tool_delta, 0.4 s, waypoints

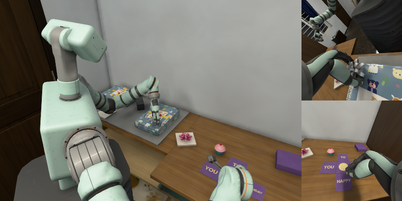R 238 591 477, -23 83 51, 92 0 40, 0, tips 10 33 104, 18 39 104, 3 41 105. L -10 652 913, -1 100 0, -21 0 98, 58, tips 13 -4 104, 18 -74 105, 4 -76 105. Base. Camera 750, -3 50 86, 100 5 0

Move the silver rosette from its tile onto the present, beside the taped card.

R501499500500500500501t501503499i500503500m500499500 L499500500500499500497t500499501i500501500m500501500 B500500500
